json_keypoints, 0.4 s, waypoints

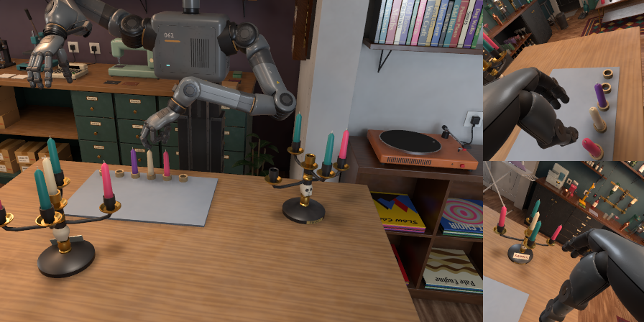R 522 -300 1254, 15 13 -98, 99 -8 14, 96, tips 17 -13 122, 29 106 123, 6 107 125, -18 107 121. L 405 -51 1030, -16 -14 -98, -65 76 0, 42, tips 16 -17 124, 26 -76 125, 6 -76 125, -13 -40 66. Camera 1568 350 1557, -89 -8 -44, -11 99 3
{"right": {"points": [504.4, -315.1, 1371.7, 465.2, -295.2, 1245.9, 579.7, -304.1, 1262.3], "thumb": [16.9, -12.7, 121.9], "index": [29.1, 106.0, 123.5], "middle": [5.6, 107.0, 124.6], "ring": [-18.0, 106.8, 121.1]}, "left": {"points": [424.1, -34.8, 1147.1, 385.0, -27.5, 1029.7, 425.7, -74.7, 1029.7], "thumb": [16.3, -17.2, 123.7], "index": [26.2, -75.9, 124.9], "middle": [5.6, -76.1, 124.8], "ring": [-13.1, -40.1, 66.3]}}

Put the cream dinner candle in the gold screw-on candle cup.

{"right": {"points": [504.2, -314.7, 1371.8, 465.0, -294.6, 1246.0, 579.5, -303.5, 1262.5]}, "left": {"points": [420.9, -52.2, 1132.9, 382.0, -45.3, 1015.3, 423.0, -92.7, 1015.6], "thumb": [16.3, -17.3, 123.7], "index": [25.7, -75.4, 124.9], "ring": [-13.3, -40.5, 66.0]}}
